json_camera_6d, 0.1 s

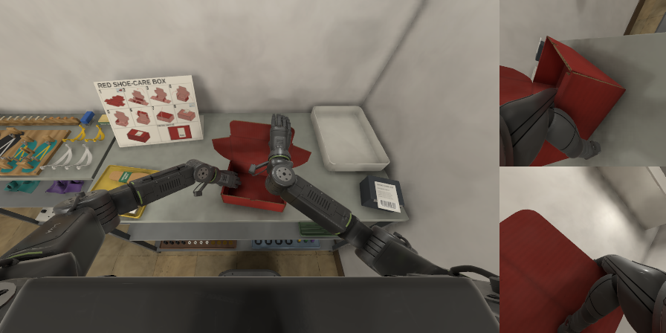R 83 -118 621, 6 -36 93, 4 -93 -36, 81, tips 13 -10 103, 18 91 103, 3 90 105, -11 90 102, -23 89 85. L -90 77 786, -3 19 98, -98 -17 1, 46, tips 13 -8 104, 17 -66 105, 3 -67 105, -10 -63 102, -23 -64 92. Base. Head 0 56. Camera 713, 0 -56 -83
{"right": {"position": [0.083, -0.118, 0.621], "rotation": [-0.997, -0.062, 0.038, 0.044, -0.930, -0.365], "gripper": 0.081, "thumb": [0.013, -0.010, 0.103], "index": [0.018, 0.091, 0.103], "middle": [0.003, 0.090, 0.105], "ring": [-0.011, 0.090, 0.102], "little": [-0.023, 0.089, 0.085]}, "left": {"position": [-0.090, 0.077, 0.786], "rotation": [-0.172, 0.965, -0.196, -0.985, -0.174, 0.007], "gripper": 0.046, "thumb": [0.013, -0.008, 0.104], "index": [0.017, -0.066, 0.105], "middle": [0.003, -0.067, 0.105], "ring": [-0.010, -0.063, 0.102], "little": [-0.023, -0.064, 0.092]}, "base": [0.000, 0.000, 0.000], "head": [-0.001, 0.977]}

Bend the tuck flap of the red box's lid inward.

{"right": {"position": [0.079, -0.096, 0.624], "rotation": [-0.998, -0.054, 0.034, 0.032, -0.883, -0.468], "gripper": 0.081, "thumb": [0.013, -0.011, 0.103], "index": [0.018, 0.089, 0.104], "middle": [0.003, 0.090, 0.105], "ring": [-0.011, 0.090, 0.103], "little": [-0.024, 0.088, 0.086]}, "left": {"position": [-0.091, 0.079, 0.791], "rotation": [-0.176, 0.965, -0.194, -0.984, -0.179, -0.002], "gripper": 0.046, "thumb": [0.013, -0.009, 0.104], "index": [0.018, -0.068, 0.106], "middle": [0.003, -0.067, 0.105], "ring": [-0.011, -0.062, 0.102], "little": [-0.023, -0.064, 0.092]}, "base": [0.000, 0.000, 0.000], "head": [0.002, 0.976]}
